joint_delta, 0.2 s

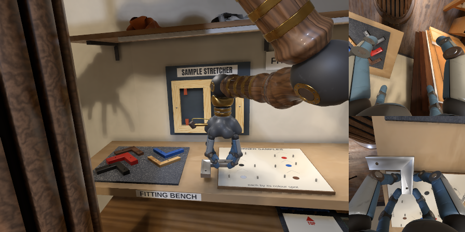R joints 87 41 -117 107 36 -86 70, 487 -304 73, 0 0 -100, 81 -58 0, 47, tips 0 -34 178, 34 1 178, 2 33 178, -33 -1 178. L joints 99 61 -104 142 61 -105 23, 384 385 343, 0 0 -100, -95 32 0, 195, tips 0 110 179, 110 0 179, 0 -110 179, -110 0 179. Torso joints 672. Base. Camera -313 -398 465, 92 31 -25, 31 -95 -7

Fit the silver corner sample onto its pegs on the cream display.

R559473526480484487593485t500507497i490493496m493492497r509506496 L499500500500500500500500 B500500500
